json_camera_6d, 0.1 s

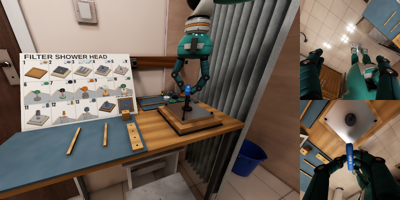R 119 -38 338, -1 93 37, 93 15 -33, 10, tips 0 -13 145, 12 14 146, -12 14 146. L -298 -93 -136, 0 93 37, 62 -29 73, 126, tips 0 75 145, 12 -74 147, -12 -74 147. Base. Head -52 22. Camera 252, 0 -93 -37
{"right": {"position": [0.119, -0.038, 0.338], "rotation": [0.363, -0.340, 0.868, 0.932, 0.146, -0.332], "gripper": 0.010, "thumb": [0.000, -0.013, 0.145], "index": [0.012, 0.014, 0.146], "middle": [-0.012, 0.014, 0.146]}, "left": {"position": [-0.298, -0.093, -0.136], "rotation": [-0.783, -0.229, 0.578, 0.622, -0.293, 0.727], "gripper": 0.126, "thumb": [0.000, 0.075, 0.145], "index": [0.012, -0.074, 0.147], "middle": [-0.012, -0.074, 0.147]}, "base": [0.000, 0.000, 0.000], "head": [-0.900, 0.383]}

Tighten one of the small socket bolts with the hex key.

{"right": {"position": [0.119, -0.037, 0.339], "rotation": [0.264, -0.352, 0.898, 0.965, 0.109, -0.240], "gripper": 0.000, "thumb": [0.000, 0.006, 0.135], "index": [0.012, -0.002, 0.140], "middle": [-0.012, -0.003, 0.139]}, "left": {"position": [-0.298, -0.093, -0.136], "rotation": [-0.783, -0.228, 0.578, 0.622, -0.293, 0.726], "gripper": 0.126, "thumb": [0.000, 0.075, 0.145], "index": [0.012, -0.074, 0.147], "middle": [-0.012, -0.074, 0.147]}, "base": [0.000, 0.000, 0.000], "head": [-0.899, 0.383]}
